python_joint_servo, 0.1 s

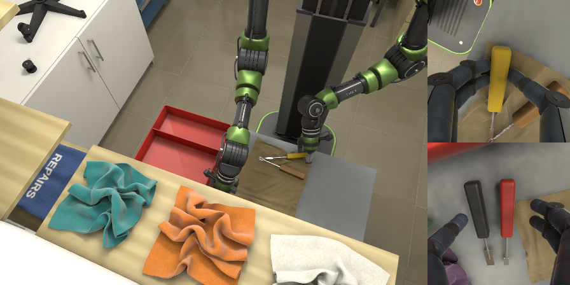R joints -10 13 74 -17 -49 -154, 605 -157 54, 0 0 -100, -99 17 0, 79, tips 0 -49 145, 12 47 147, -12 47 147. L joints -46 -17 101 -40 -73 -100, 325 65 23, 0 0 -100, 90 43 0, 20, tips 0 19 145, 12 -18 146, -12 -18 147. Torso joints 751. Base. Camera 951 33 1183, -42 -24 -88, -38 92 -8
right.servo_j([-0.168, 0.223, 1.290, -0.290, -0.859, -2.690])
right.gripper.move(0.079)
right.move_thumb(0.000, -0.049, 0.145)
right.move_index(0.012, 0.047, 0.147)
right.move_middle(-0.012, 0.047, 0.147)
left.servo_j([-0.806, -0.305, 1.759, -0.695, -1.273, -1.743])
left.gripper.move(0.020)
left.move_thumb(0.000, 0.019, 0.145)
left.move_index(0.012, -0.018, 0.146)
left.move_middle(-0.012, -0.018, 0.147)
torso.move(0.751)
base.move(0.000, 0.000, 0.000)

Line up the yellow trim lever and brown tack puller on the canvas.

right.servo_j([-0.181, 0.250, 1.253, -0.302, -0.853, -2.670])
right.gripper.move(0.080)
right.move_index(0.012, 0.048, 0.147)
right.move_middle(-0.012, 0.048, 0.147)
left.gripper.move(0.004)
left.move_thumb(0.000, 0.014, 0.144)
left.move_index(0.012, -0.015, 0.145)
left.move_middle(-0.012, -0.014, 0.146)
